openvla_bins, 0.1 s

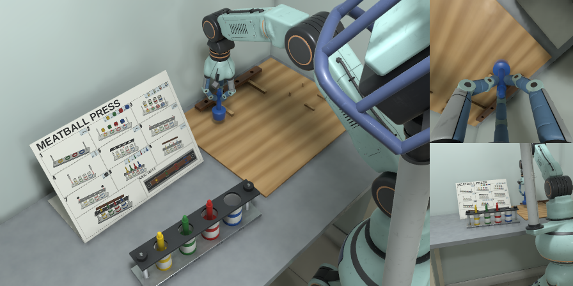R 13 -145 1517, 0 69 73, -79 -44 42, 10, tips 0 -13 146, 12 7 146, -11 6 146. Base. Camera 1128, 0 -69 -73

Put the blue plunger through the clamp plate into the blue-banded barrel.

130 138 112 128 128 128 0 128 128 128 127 127 128 129 127 127 128 128 128
